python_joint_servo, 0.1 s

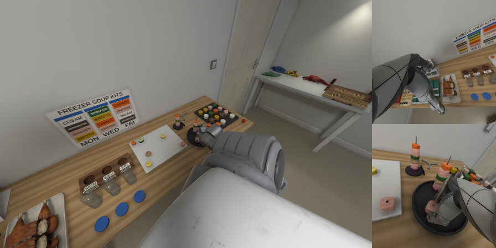R joints -28 28 20 109 18 -52 54, 329 -640 46, 25 15 -96, 53 -85 0, 21, tips 14 25 134, 16 76 135, 7 48 68, -11 47 60. L joints 112 67 -61 113 -87 97 -107, 473 118 636, 0 0 -100, -100 0 0, 104, tips 9 10 133, 25 -112 135, 6 -113 135, -11 -113 131. Torso joints 921. Base. Head -59 43. Camera 96 -73 765, 37 -63 -68, -86 -51 0
right.servo_j([-0.487, 0.483, 0.354, 1.896, 0.315, -0.914, 0.937])
right.gripper.move(0.021)
right.move_thumb(0.014, 0.025, 0.134)
right.move_index(0.016, 0.076, 0.135)
right.move_middle(0.007, 0.048, 0.068)
right.move_ring(-0.011, 0.047, 0.060)
left.servo_j([1.951, 1.165, -1.065, 1.978, -1.516, 1.695, -1.875])
left.gripper.move(0.104)
left.move_thumb(0.009, 0.010, 0.133)
left.move_index(0.025, -0.112, 0.135)
left.move_middle(0.006, -0.113, 0.135)
left.move_ring(-0.011, -0.113, 0.131)
torso.move(0.921)
base.move(0.000, 0.000, 0.000)
head.move(-1.032, 0.751)

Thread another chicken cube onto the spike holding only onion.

right.servo_j([-0.488, 0.484, 0.356, 1.901, 0.317, -0.919, 0.938])
right.gripper.move(0.023)
right.move_thumb(0.015, 0.023, 0.134)
right.move_index(0.016, 0.077, 0.135)
right.move_middle(0.007, 0.047, 0.072)
right.move_ring(-0.011, 0.045, 0.064)
